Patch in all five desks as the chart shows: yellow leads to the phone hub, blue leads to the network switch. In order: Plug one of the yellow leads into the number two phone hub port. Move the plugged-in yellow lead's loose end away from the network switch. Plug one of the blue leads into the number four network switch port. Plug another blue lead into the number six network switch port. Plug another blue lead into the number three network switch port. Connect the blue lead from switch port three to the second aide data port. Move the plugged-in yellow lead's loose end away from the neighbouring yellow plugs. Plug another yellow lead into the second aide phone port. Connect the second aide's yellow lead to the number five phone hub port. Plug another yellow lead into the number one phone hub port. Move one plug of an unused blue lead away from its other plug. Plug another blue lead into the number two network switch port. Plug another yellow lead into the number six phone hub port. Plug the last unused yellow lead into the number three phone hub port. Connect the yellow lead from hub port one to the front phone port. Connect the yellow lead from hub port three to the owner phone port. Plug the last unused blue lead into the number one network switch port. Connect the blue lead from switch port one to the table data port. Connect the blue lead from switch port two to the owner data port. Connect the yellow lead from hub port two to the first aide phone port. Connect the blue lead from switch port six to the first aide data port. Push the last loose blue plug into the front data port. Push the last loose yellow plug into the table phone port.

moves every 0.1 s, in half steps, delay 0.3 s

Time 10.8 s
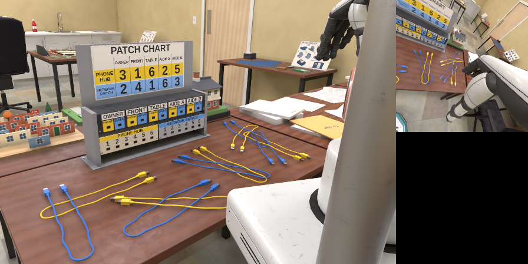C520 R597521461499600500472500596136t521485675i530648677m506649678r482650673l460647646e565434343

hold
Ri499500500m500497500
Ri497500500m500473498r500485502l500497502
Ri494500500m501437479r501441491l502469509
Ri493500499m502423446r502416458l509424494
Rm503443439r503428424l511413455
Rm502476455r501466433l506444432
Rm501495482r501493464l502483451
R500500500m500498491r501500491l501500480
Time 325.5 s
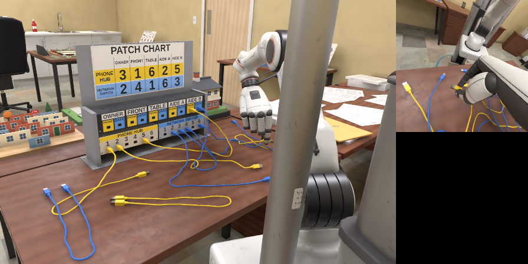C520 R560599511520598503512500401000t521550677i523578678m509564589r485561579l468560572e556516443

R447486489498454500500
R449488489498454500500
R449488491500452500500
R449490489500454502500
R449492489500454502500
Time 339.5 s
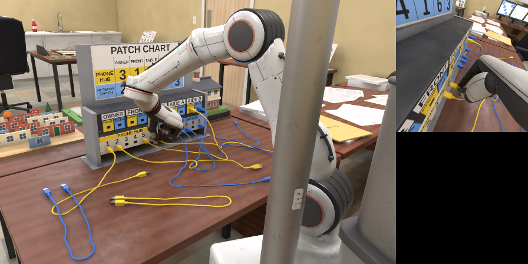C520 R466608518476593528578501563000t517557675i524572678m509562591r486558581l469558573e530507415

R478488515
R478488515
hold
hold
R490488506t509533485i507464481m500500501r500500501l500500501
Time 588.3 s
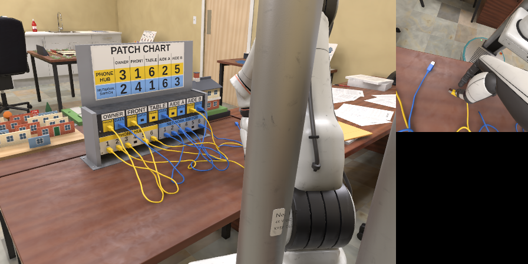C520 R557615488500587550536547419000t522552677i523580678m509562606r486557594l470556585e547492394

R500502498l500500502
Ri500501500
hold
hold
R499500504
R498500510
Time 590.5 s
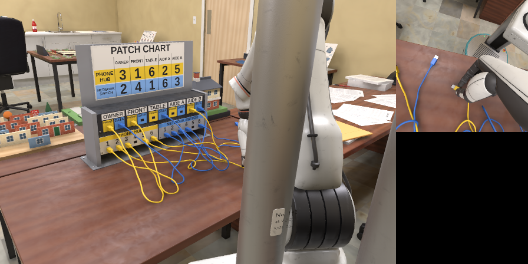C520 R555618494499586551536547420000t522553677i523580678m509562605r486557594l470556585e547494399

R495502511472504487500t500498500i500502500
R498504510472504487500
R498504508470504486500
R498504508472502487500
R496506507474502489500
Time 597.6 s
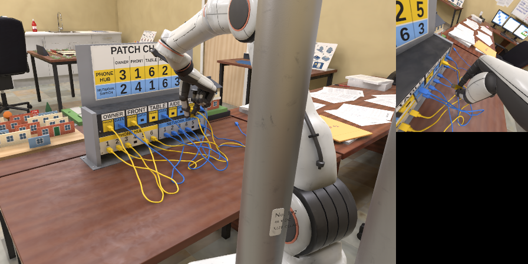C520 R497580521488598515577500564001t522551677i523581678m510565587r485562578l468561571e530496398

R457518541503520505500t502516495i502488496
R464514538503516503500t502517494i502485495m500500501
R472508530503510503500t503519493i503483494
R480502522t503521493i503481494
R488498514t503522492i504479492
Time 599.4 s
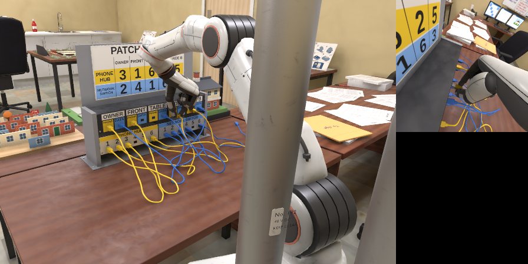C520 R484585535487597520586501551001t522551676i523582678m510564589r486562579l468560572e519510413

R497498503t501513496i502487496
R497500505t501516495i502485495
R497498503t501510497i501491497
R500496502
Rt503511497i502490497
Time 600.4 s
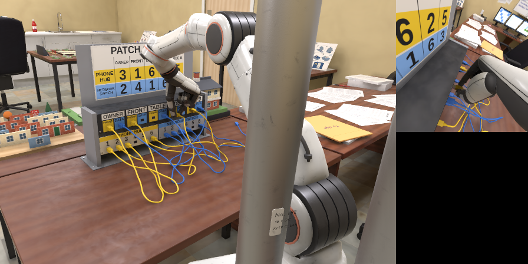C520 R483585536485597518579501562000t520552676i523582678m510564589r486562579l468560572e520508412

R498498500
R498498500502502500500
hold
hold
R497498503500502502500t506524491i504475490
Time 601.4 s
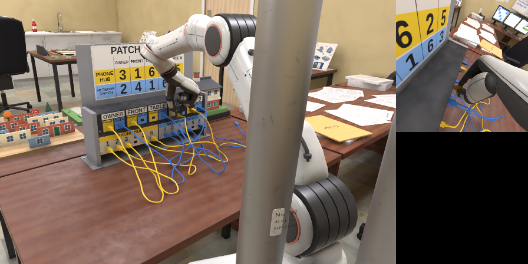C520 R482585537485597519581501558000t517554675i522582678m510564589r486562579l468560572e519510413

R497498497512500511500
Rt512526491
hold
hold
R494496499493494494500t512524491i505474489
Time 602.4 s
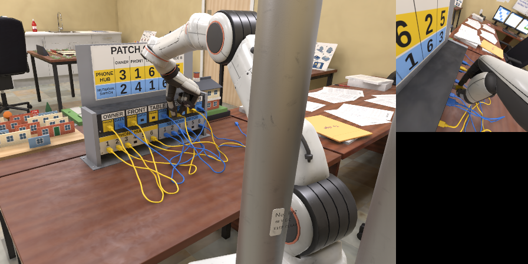C520 R483585536484597518578501562000t522552676i522582678m510564589r486562579l468560572e521508411

Rt502509497i501492497
Rt501509497i501491497
hold
hold
R500494498500492500500
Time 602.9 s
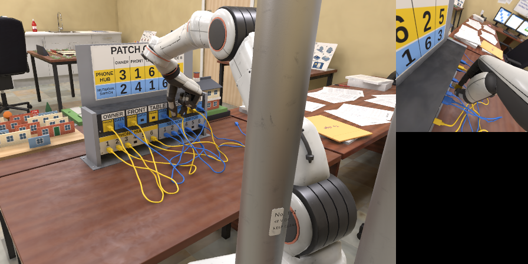C520 R484585534484597519578501562001t524551676i523582678m510564589r486562579l468560572e522506410

R499490498500484500500
R498492501t500511497i501490497
R497496503t500513496i502487496
R497498505t500511497i501489497
R497498503t501510497i502491497
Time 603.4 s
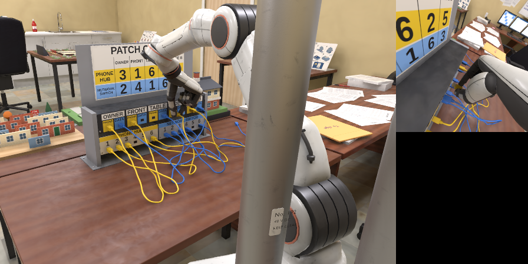C520 R483584534483597517574501568001t524551676i523582678m510564589r486562579l468560572e523505409

R500500502
R500498502
Rt501510497i501491497
Rt501512496i501488496
Rt502515496i502486496
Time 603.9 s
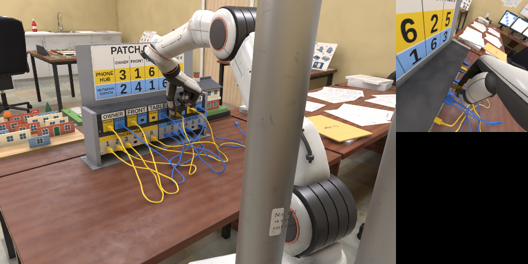C520 R483584536483597517574501567001t522551676i523582678m510564589r486562579l468560572e522506410

Rt503517495i503484495
Rt503520493i503481493
Rt503522492i503478491
R498498501
R498498501500502500500i504479492
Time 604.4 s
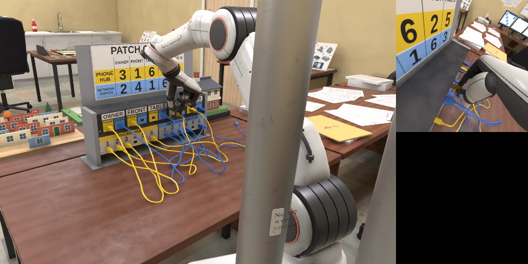C520 R483584536483597517574501567000t522552676i523582678m510564589r486562579l468560572e522506410

hold
hold
hold
R501498496502498500500
R503498495502496500500
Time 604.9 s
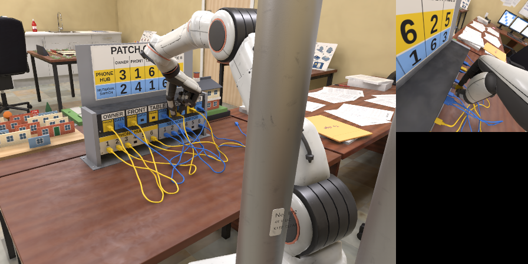C520 R483584536484597517575501567000t521552676i523581678m510564589r486562579l468560572e522506411

R506496493
R508496492t503515495i502485495
R509498490t502509497i501491497
R508498492
hold
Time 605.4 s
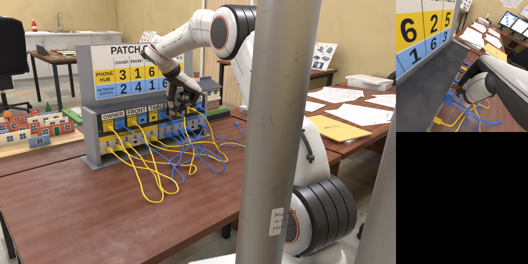C520 R483584535483597518573500568000t521552676i524581678m510564589r486562579l468560572e523505409

hold
hold
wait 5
R503498503500510502500
R502500507500520502500
R499500506498514500500t502512497i501490497
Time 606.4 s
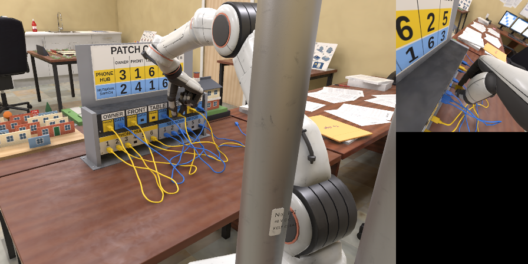C520 R484584534483597518573500568001t522551676i523581678m510564589r486562579l468560572e523504408

R497500505t501514496i501488496
R499498506t501512497i501490497
R499498504t501510497i501491497
R500498502
hold
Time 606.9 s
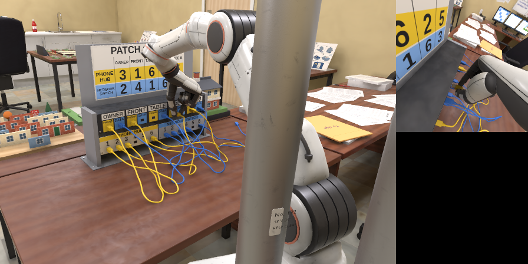C520 R483584536485597518579501561001t521551676i523582678m510564589r486562579l468560572e521508412

R500498500
hold
hold
R498498501502504500500t502512497i502489497
R495498503502508500500t502513496i502487496
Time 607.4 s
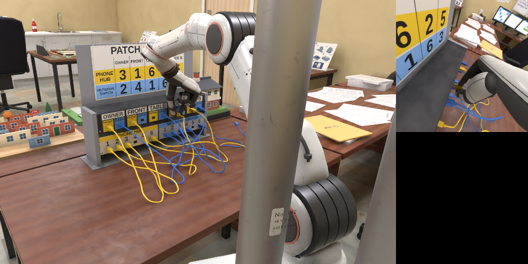C520 R483584536485597518579501561001t521551676i523582678m510564589r486562579l468560572e520508412

R495498505500508500500t504516495i503484494
R494498507502506500500t505518494i503480492
R495498503509504506500t506521493i504477491
R501500496514502512500t506524491i504476490
R503498495510500511500t507523492i504478492
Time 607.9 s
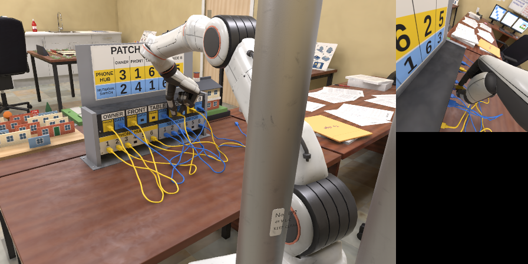C520 R482584537485597520583501556000t519552676i523581678m510564589r486562579l468560572e519510414

Rt507525491i504477491
R502496499502500500500t507527490i505474489
Rt507529489i505472488
hold
hold
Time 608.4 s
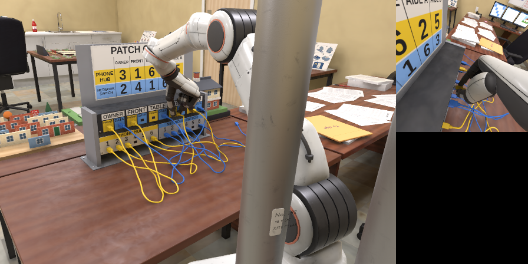C520 R482585537480594526583502556000t519552676i524581678m510564589r486562579l468560572e521507410

hold
R497494497500510500500
R493494496500520500500t507527490i499471487
R492496500502514500500
R491496504
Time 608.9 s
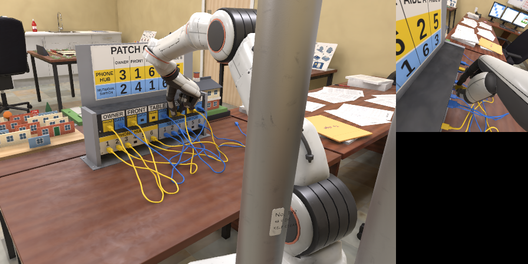C520 R483585537482595527586502551000t520554676i529581678m510564589r486562579l468560572e520507411

Rt510524490i492471486
R494496500
Rt514525490i494471486
Rt519530488i505476490
hold
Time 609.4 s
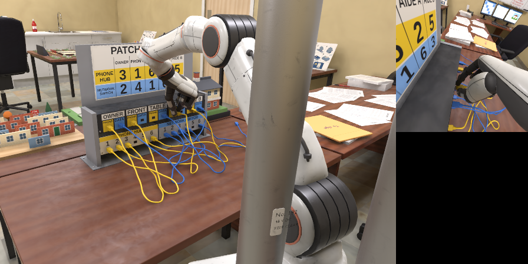C520 R481584538483594529588501547000t515552676i523580677m510564589r486562579l468560572e518509412

hold
Ri503474489
R502500500496496499500t514528490i501476490
R504498501493488496500t514526490i500477490
R506498500491484494500t513525491i500478491
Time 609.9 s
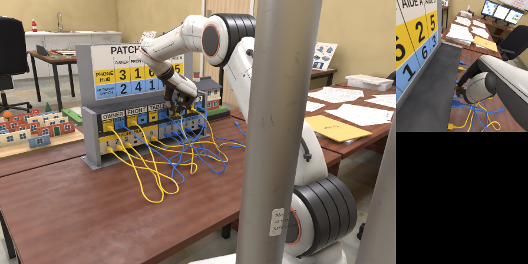C520 R481584537483594529588501548000t519552676i526580678m510564589r486562579l468560572e518509412

R511498497491482494500t512525491i503481493
R512498495493484494500t497517494i502485494
R511498490497490497500t496516494i503485494
R511498488498496500500t494497502i499504502m499498517r500495515l502496513
Rt496498502i499503502
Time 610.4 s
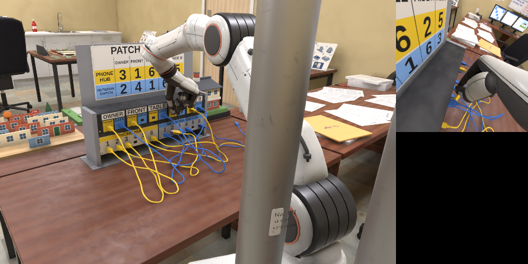C520 R483584536485597519580501560000t526559674i524575676m510564589r486562579l468560572e520508412

Rt496499502i499502502
Rt499500501m500500503r500500503
R506496493t500491500i499507500
R512492484t500487500i499511500
R523490475i499510500
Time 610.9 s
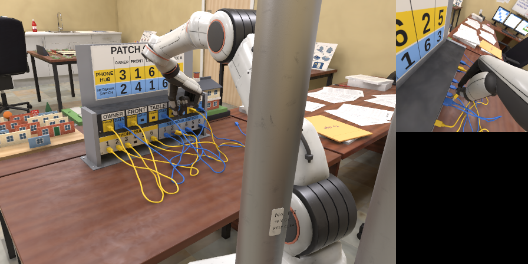C520 R484584535485597518580501561000t521557677i523578678m509562605r486557594l470556584e521507411

R533492467500504502500
R543498461494514507500
R550506455488526514500
R554514456485534517500
R554520458483536518500
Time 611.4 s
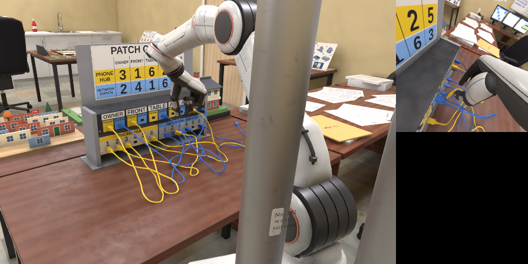C520 R492584527482597517584505555009t521544677i522588678m509562605r486557594l470556584e526501405

R547534462485536521500
R539548466487536519500
R529554476490526514500
R516548485496514509500
R509534490
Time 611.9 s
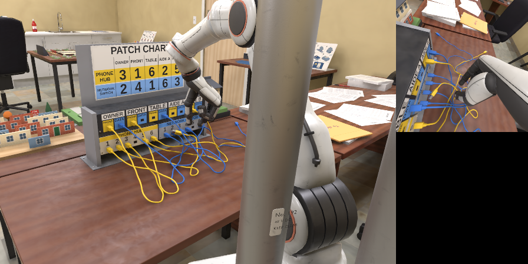C520 R503592517471595514593525526009t521544677i522588678m509562605r486557594l470556584e531498403

R506524493
R503512495498500500500
hold
R502498499
hold
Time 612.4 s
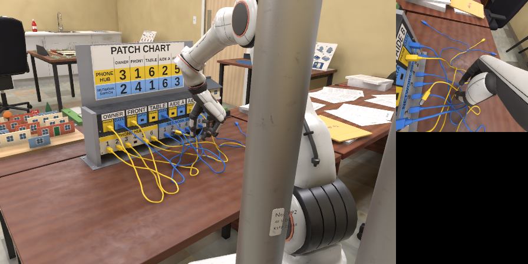C520 R505601515467594514594530519009t521544677i522588678m509562605r486557594l470556584e532499404

Rt500502500i500499500
R500504498500502500500
R500514498500504500500m500500499r500500499l500500499
R498526500500506500500t500502500i500499500m499500500r500501500
R498530500500506500500t500501500m500500501l500500501
R499530498502504500500r500500501l500500501
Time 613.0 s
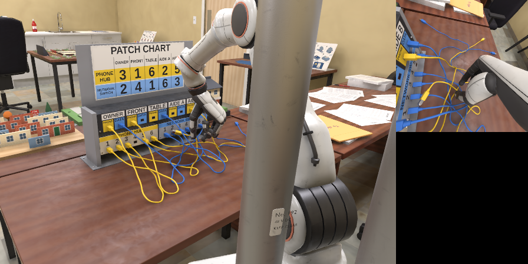C520 R505602515468594514594530518007t521546677i522587678m509562605r486557593l470556584e532499405

R501528496502504500500
R500522498500502500500
R500514500
R500508498
hold
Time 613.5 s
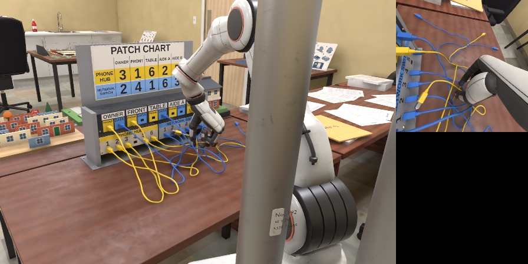C520 R504611515469594515595529514006t522547677i522586678m509562606r486557594l469556585e530502408

hold
Rt500501500
R500494498t500506500i500495500
R499492498
R499492498t500506500i501495500
Rt500505500i501495500
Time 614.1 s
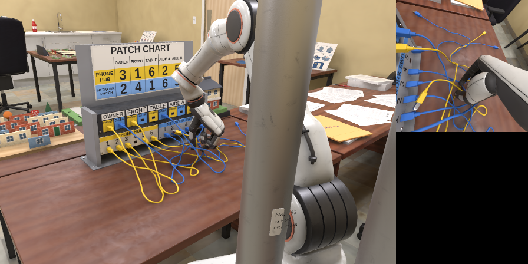C520 R504612515469594515595529514004t522548677i522585678m509562606r486557594l469556585e530502408

Rt500505500i501495500
Rt499505500i500495500
Rt499505500i500494500
Rt500507499i501494499
Rt500508499i501492498
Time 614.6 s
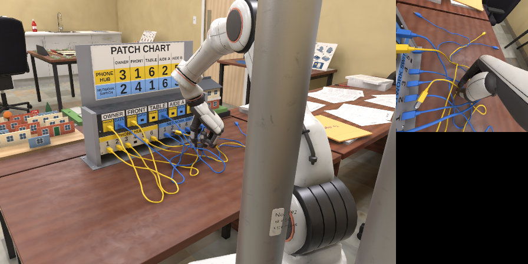C520 R504611515469594515595529514000t522556677i523579679m509562606r486557594l469556585e530502408

Rt500508498i501492498m500500499
Rt501514495i502484495m500500496r500501496l501500497
Rt502521492i504477492m500499495r500500496l501501496
Rt502524491i504476491m500500495r500500496
Rm500500495r500500496l501501496
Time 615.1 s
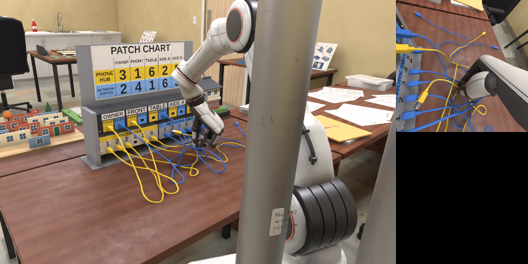C520 R504611515469594515595529514000t521557678i523577679m509562604r486557593l470556584e530502408

Rm500500495r500500496
Rm500500496r500501496l501501497
R502492499m500500496r500501496l500501497
R505486497m500500496r500501496l500501497
R505478497m500500496r500501496l500501497
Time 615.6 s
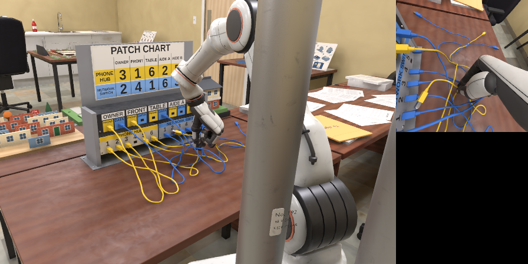C520 R504611515469594515595529514000t521560677i523576679m509561597r486557587l470557579e530502408

R505472495m500501496r499501496l500501497
R505468495l500501497
R505472495m500502498r499502498
R503482497
Rm500501499r500502499
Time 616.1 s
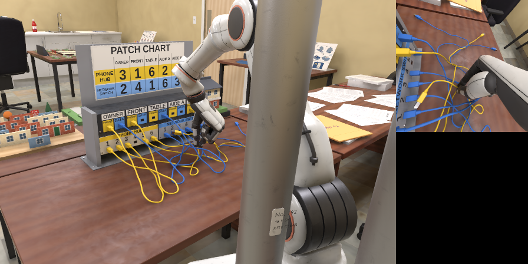C520 R505606514468594515595529514000t521560677i523576679m509562591r486559581l469559574e531500405

hold
R502498499
hold
R502492500
R499486504
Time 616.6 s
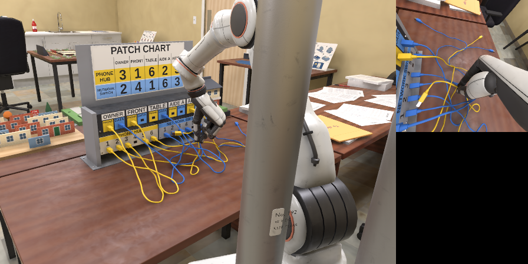C520 R505603514469594515595529514000t521560677i523576679m509564589r486561580l469559572e532499405

R499476506500502498500
R500468508501502496500
R500458510501502494500
R500452508500504492500
R502448507500504490500
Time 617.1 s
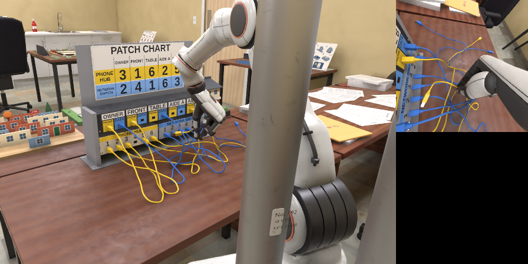C520 R505598515470594516595528513000t521560677i523576679m509564589r486561580l469559572e531499405

R505448503502504490500
R511448499502504490500
R513448497500504490500
R514454495500504492500
R512464495
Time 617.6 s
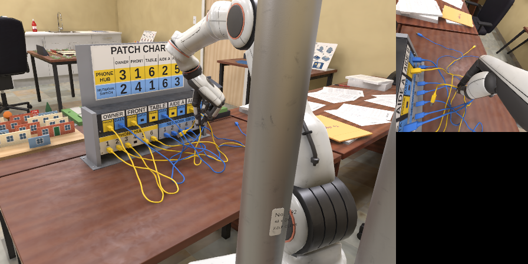C520 R507583517480596518598519509000t521560677i523576679m509564589r486561580l469559572e530500404

R509474496501502496500
R507482498
R502490499
hold
hold
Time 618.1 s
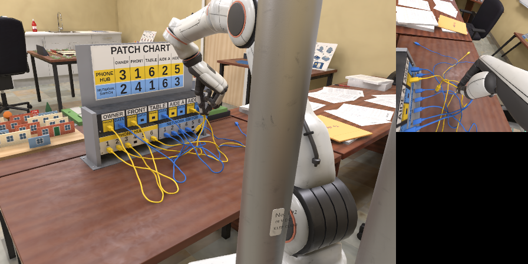C520 R509576516484597519599515508000t521560677i523576679m509564589r486561580l469559572e530499403

hold
hold
hold
hold
hold
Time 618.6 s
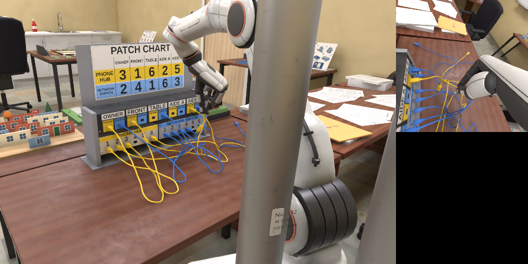C520 R509576516484597519599515508000t521560677i523576679m509564589r486561580l469559572e530499403

hold
hold
hold
hold
hold
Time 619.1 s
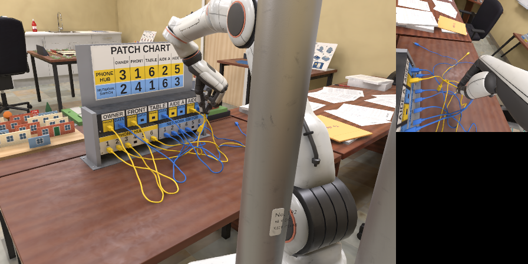C520 R509576516484597519599515508000t521560677i523576679m509564589r486561580l469559572e530499403

R508498492
R516498487
R521496481
R527496476500502500500
R534498469500516498500
